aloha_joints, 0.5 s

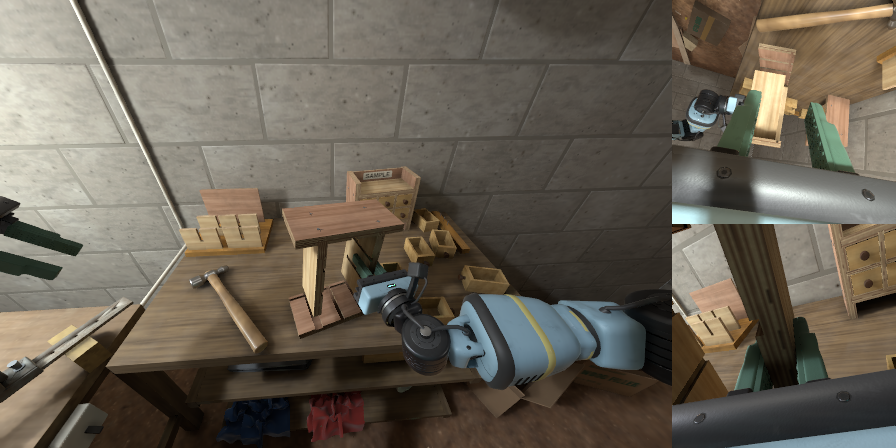R joints 100 42 -102 122 -29 -67 -69, 571 -94 976, 95 31 0, 31 -94 -13, 18. L joints 83 72 -27 96 119 -95 -49, 472 379 1103, 16 -67 -72, 97 22 1, 40. Torso joints 407. Base. Head -4 35. Camera 202 -7 1330, 82 -6 -57, -7 -100 0
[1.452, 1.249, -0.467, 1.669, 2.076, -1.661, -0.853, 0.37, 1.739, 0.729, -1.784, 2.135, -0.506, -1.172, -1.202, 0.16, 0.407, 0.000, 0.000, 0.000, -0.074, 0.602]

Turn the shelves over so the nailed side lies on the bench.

[1.444, 1.252, -0.468, 1.670, 2.076, -1.656, -0.857, 0.37, 1.719, 0.783, -1.667, 2.185, -0.431, -1.127, -0.959, 0.00, 0.409, 0.000, 0.000, 0.000, -0.071, 0.602]
